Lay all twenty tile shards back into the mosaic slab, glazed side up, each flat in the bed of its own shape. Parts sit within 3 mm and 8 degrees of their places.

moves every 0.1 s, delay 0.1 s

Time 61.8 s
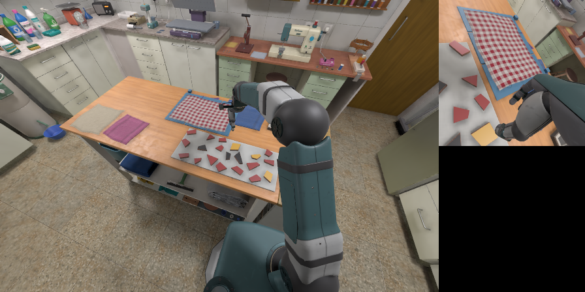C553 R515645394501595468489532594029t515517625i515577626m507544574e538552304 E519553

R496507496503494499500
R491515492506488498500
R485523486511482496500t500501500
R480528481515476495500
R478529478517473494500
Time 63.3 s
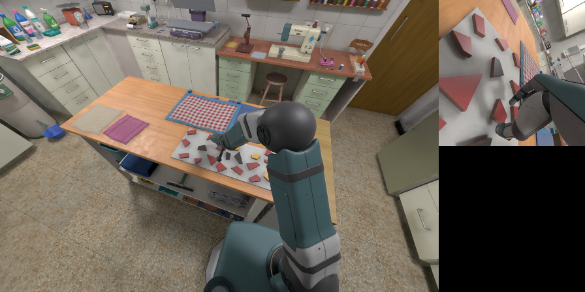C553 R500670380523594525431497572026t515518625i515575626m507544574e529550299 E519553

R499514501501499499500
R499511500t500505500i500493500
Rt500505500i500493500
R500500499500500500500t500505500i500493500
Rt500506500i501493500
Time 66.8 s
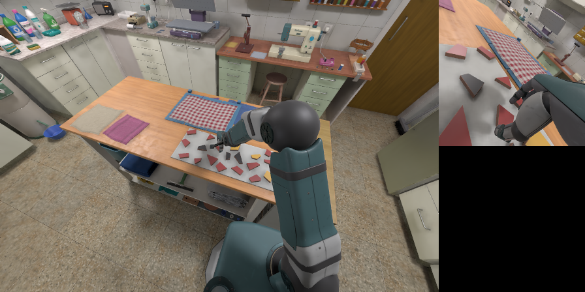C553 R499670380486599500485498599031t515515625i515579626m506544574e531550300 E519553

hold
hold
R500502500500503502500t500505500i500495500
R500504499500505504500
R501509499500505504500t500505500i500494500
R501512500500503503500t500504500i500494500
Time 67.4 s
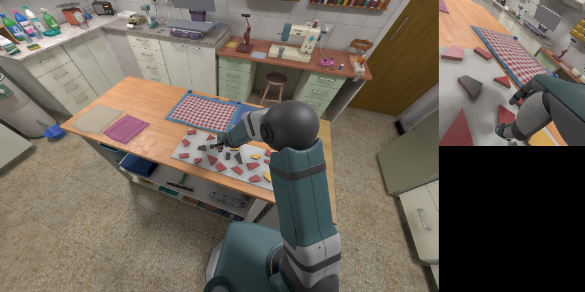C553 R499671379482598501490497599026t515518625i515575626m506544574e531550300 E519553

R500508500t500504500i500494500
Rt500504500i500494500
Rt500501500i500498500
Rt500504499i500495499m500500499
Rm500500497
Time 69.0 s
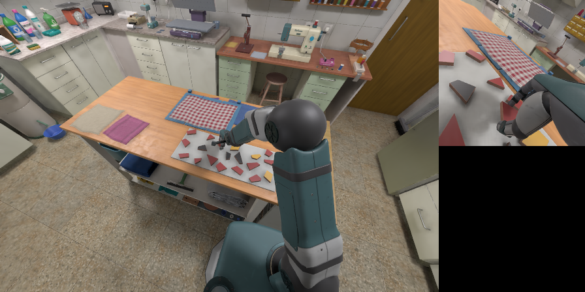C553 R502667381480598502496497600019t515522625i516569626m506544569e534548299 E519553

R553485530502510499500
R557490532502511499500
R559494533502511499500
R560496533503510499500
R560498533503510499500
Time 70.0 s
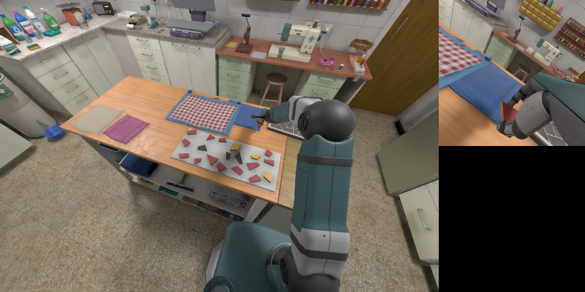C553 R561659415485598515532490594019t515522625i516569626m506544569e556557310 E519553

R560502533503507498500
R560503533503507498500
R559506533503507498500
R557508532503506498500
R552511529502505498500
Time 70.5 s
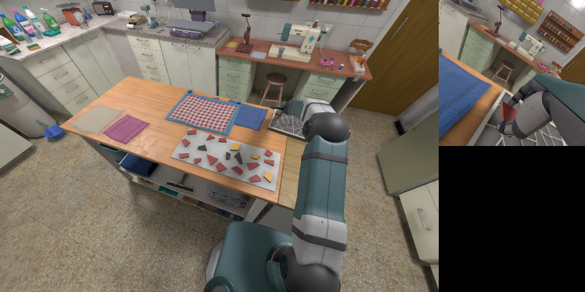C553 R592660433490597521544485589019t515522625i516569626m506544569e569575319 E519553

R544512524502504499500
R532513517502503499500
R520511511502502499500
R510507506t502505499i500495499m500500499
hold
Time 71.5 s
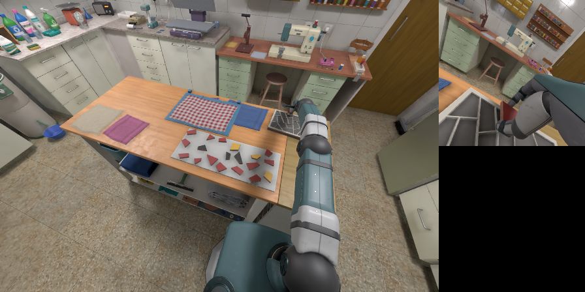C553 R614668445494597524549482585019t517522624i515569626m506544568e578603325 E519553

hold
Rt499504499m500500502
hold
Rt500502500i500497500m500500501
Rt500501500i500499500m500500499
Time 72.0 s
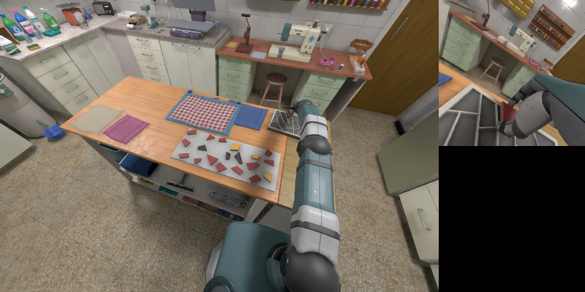C553 R614669445495597523548482586019t515522625i515569626m506543570e578603325 E519553

Rt500499500i500501500
Rt500497500i500503500
Rt500496500i500504500
Rt500498500i500504500m500500501
Rm500500502
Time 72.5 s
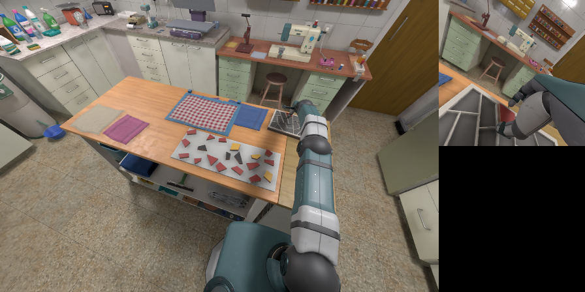C553 R614669445495597523548482586024t515519625i515572626m506543569e578603325 E519553

Rt500501500i500501500m500500504
R500499500
R500495500i500499500m500500503
R500490500
R500487500
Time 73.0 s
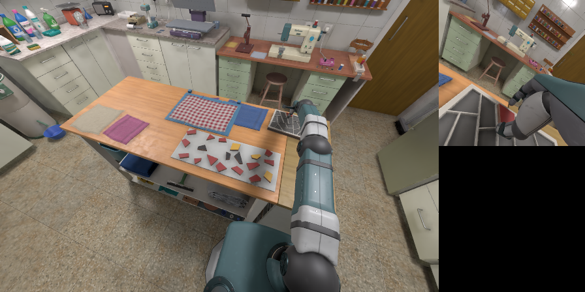C553 R614668445495597523548482586025t515519625i515575626m506543573e578603325 E519553

R500487499
R500492499
hold
hold
hold
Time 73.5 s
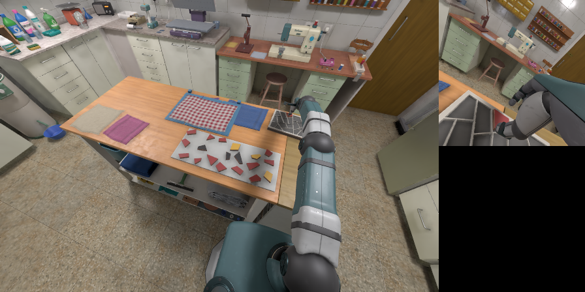C553 R614663445495597524548482586024t515519625i515574626m506543574e577599324 E519553

R488499498499498500500i500501500
R474498495499497500500
R459496491499495500500
R447496489499494501500
R440497487498493501500
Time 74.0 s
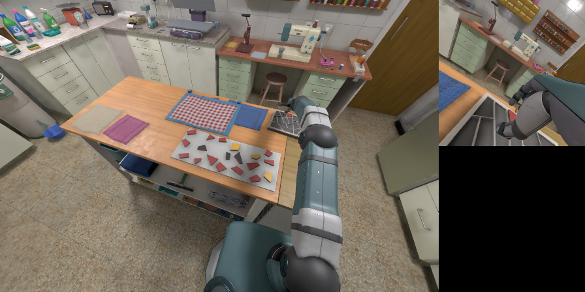C553 R601662442494597522543483589025t515519625i515575626m506543574e573590323 E519553

R436498487498492501500
R435498487498492501500
R435499487498492501500
R435499487498491501500
R434499487498491501500
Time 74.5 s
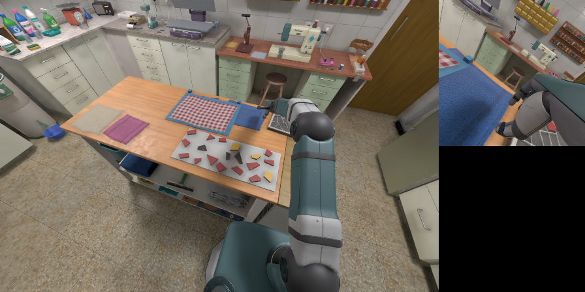C553 R567661435489598518529486595025t515519625i515575626m506543574e560574320 E519553

R434499487497491501500
R434500487497491501500
R434500487498491501500
R434500486498490501500
R434500487498490500500
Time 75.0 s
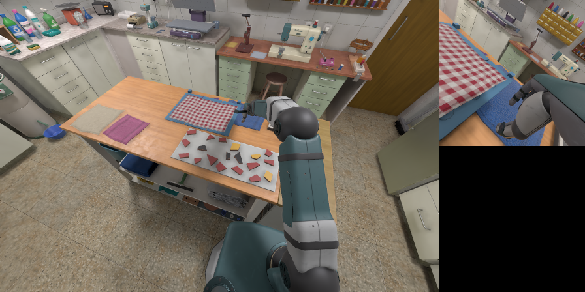C553 R532661427485598512512490599025t515519625i515575626m506543574e546567317 E519553

R434500487498490500500
R434501487498491501500
R434501486498491501500
R434503486498490500500
R434504486498490500500
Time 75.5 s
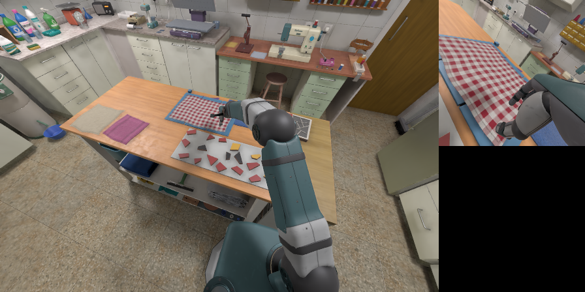C553 R497662420483598505494494600025t515519625i515575626m506543574e532567315 E519553

R435507486498491500500
R437509487499491500500
R443511488499492500500
R452512490499494500500
R466513492499496501500
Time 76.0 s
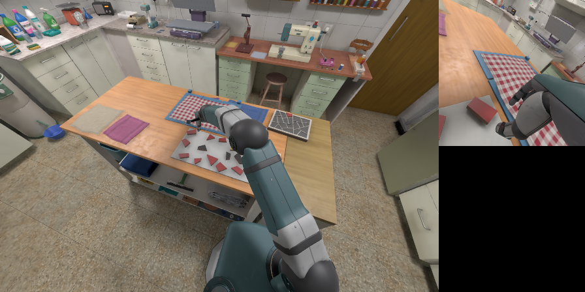C553 R465667413483599499477497597025t515519625i515575626m506543574e518575315 E519553

R478512495500497501500
R490507497
hold
R499500499500500500500
hold
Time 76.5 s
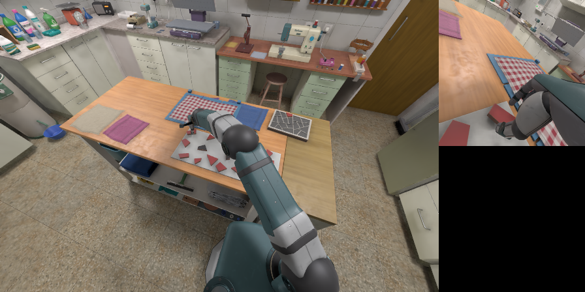C553 R457671411483598498474497597025t515519625i515575626m506543574e513581315 E519553

R500500500
R501501500t500506500i500493500
R502507500
R502513500500501501500t500506499i500493499
R501510500t500506499i501492499
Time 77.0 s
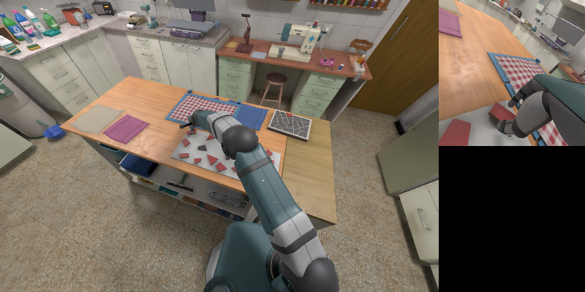C553 R457673411483598498474497597017t515524625i515569626m506543574e513582316 E519553

Ri500494500
Rt500501500i500498500
Rt500503499i500497499m500500498
Rt500506499i501494498m500500497
R501500500500501501500m500500497
R502500498499505504500m500500497
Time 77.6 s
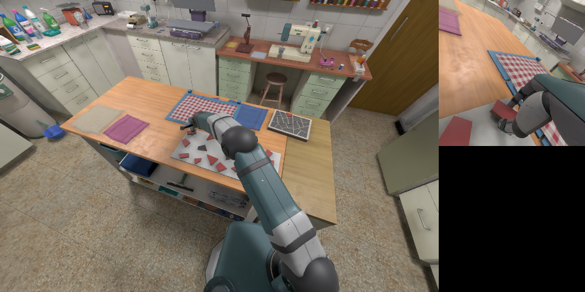C553 R457675411482598499475497597014t515526624i515566625m506543572e513583316 E519553

R504500495498510508500
R507501492498515514500
R508501491499519518500
R509502490500520521500m500500499
R508503491501520523500
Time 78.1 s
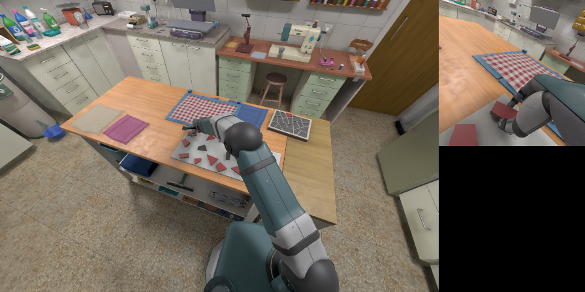C553 R459674408460591504501496600013t515526624i515566625m507543570e514577314 E519553

R506503493502517523500
R504503496504514521500
R503503499504510517500
R502502499503506512500
R501501500502503506500
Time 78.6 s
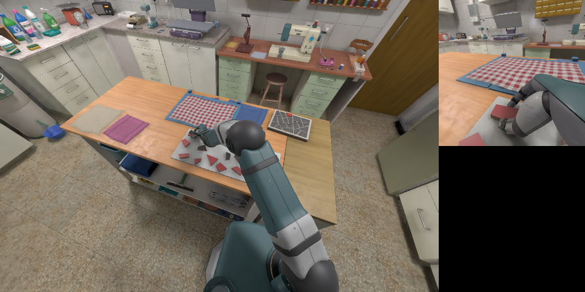C553 R460675406432570522529497596013t515526624i515566625m507543569e516575314 E519553

hold
hold
R500500500500500500500t500504499i500496499
Rt500501500i500499500
Rt500499500i500501500
Rt500497500i500503500
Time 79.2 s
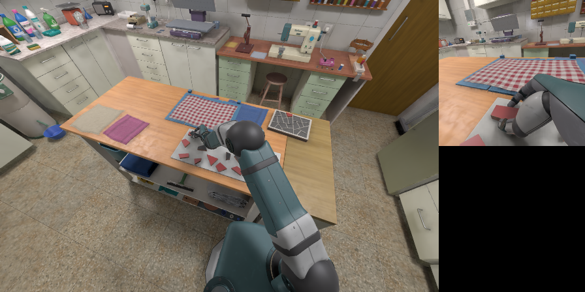C553 R460675406430567524530497595014t515526624i515566625m507543569e516576314 E519553

Rt500495500i500505500
Rt500483500i500516500m500500502
Rt500476499i500520500m500499503
Rt499479499m500500504
Rt499487499m500500503
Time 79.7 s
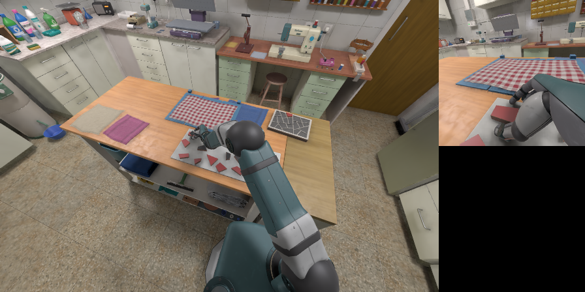C553 R460675406430568524530497595037t516511625i515582626m507543571e516576314 E519553

Rt500499500
R500499500500500499500t500503500
R499490501498497494500t500504500m500501501
R498482502497493487500t500503500
R497484502496485477500
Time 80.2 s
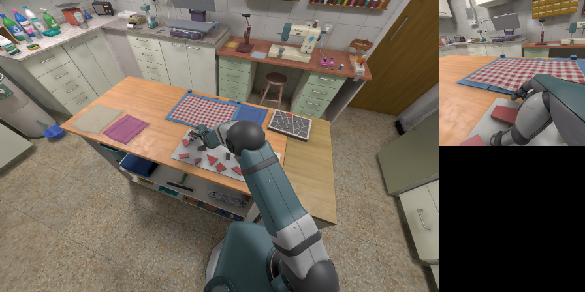C553 R460674406432570522528497596049t515502624i515589626m507543574e516574313 E519553

R495492503495477468500
R494496503498470465500
R494498501502466466500
R494499499506464469500
R495500498510462471500
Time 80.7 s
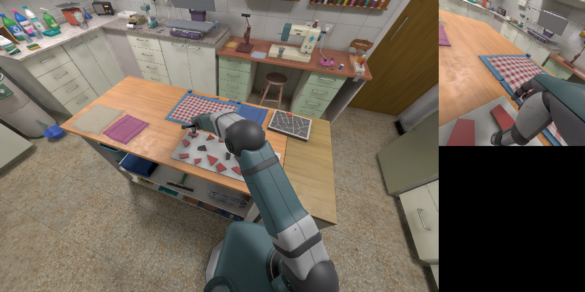C553 R459670407476597499482496598048t515504624i515589626m507544574e515574313 E519553

R495501497514462474500
R496502496517463476500
R497502495520465479500
R498502495522469482500
R499502496520477487500
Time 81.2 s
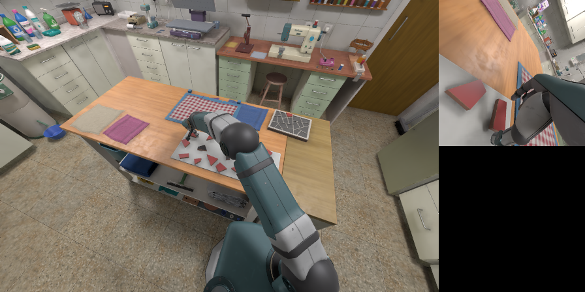C553 R459671406518595526422498562048t515504624i515589626m507544574e512575311 E519553

R500502497515485492500
R500501498508493496500
hold
hold
hold
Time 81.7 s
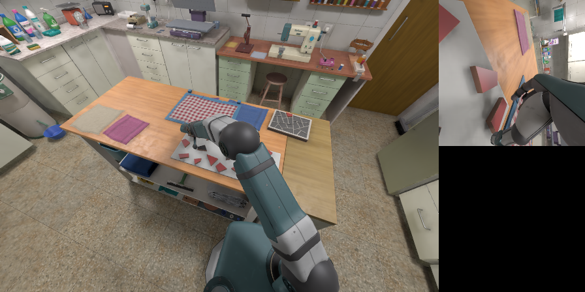C553 R458671406521583551408498540048t515504624i515589626m507544574e511572310 E519553

R500508500500499499500t500507500i500496500
R500514500501499499500
R500511500i500496500
R500504500t500505500i500496500
Rt500504500i500495500
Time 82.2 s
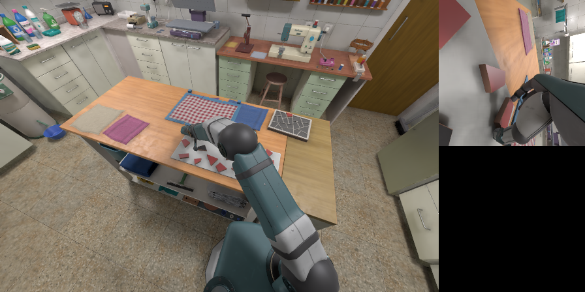C553 R458675406521583552408498539040t515510624i515585626m507544574e511575311 E519553

Rt500504500i500495500
Rt500499500i500499500
Rt500503500i500497500m500500498
R500499501496504502500m500500497
R500499502491508505500t500505500m500500497
R500498502486514508500i500496500m500500497
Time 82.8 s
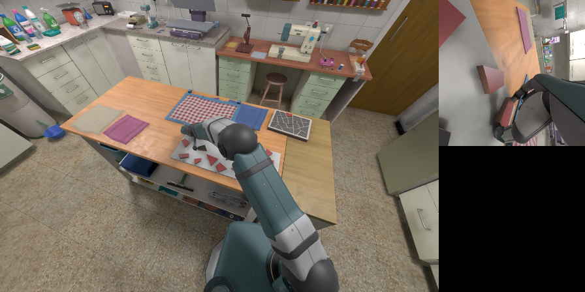C553 R458675406521585548410498543036t515512624i515582626m507544572e510575311 E519553

R501498503483518510500m500500497
R501499503484521512500t501504500
R502499503485523513500
R502499503486524514500
R502499503488524514500
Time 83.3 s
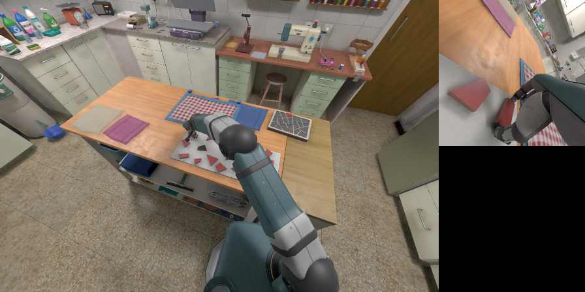C553 R458674406512598514432498574035t515513624i515582626m507544569e511578313 E519553

R503499502490523514500
R503500502492521514500
R503500502495518512500
R503499501497513509500
R502494500498507505500
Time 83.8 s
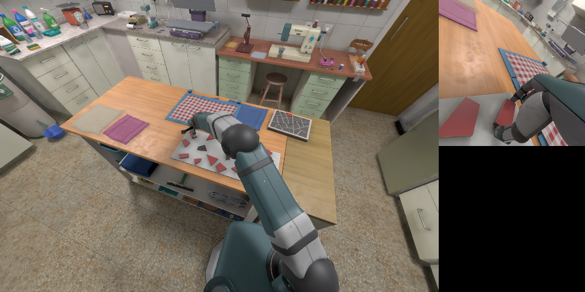C553 R459674407492600499463498593035t515513624i515582626m507544569e513579314 E519553

R500488500
R500486500
R500487500
R501492499
hold
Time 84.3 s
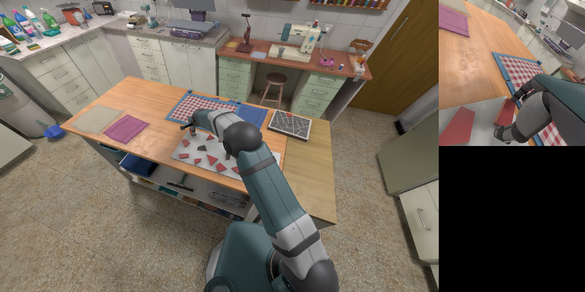C553 R459669407487599498469498595035t515513624i515582626m507544569e514576313 E519553

hold
hold
R508493502500501500500
R520486505501502499500
R535483508501503498500
R549484510501504498500
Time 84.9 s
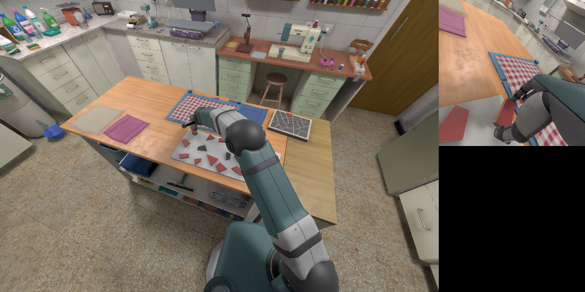C553 R463666408488599498470498596035t515513624i515582626m507544569e516572312 E519553

R557487512501506497500
R561490514501506497500
R563493514501506497500
R564495514500506497500
R565497514500507497500
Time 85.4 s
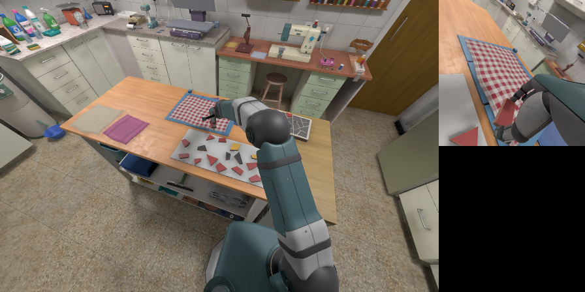C553 R493659414492600501480497598035t515513624i515582626m507544569e529565312 E519553

R565499514501507497500
R564500514501506497500
R565499515501506497500
R565500515500506497500
R565500514500506497500
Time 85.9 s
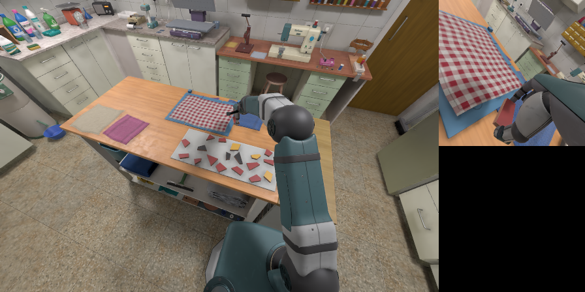C553 R527659422498600503492497600035t515513624i515582626m507544569e542564315 E519553

R565500514501506497500
R565501513501506497500
R565503513500506497500
R564503514500505497500
R564506514501505496500
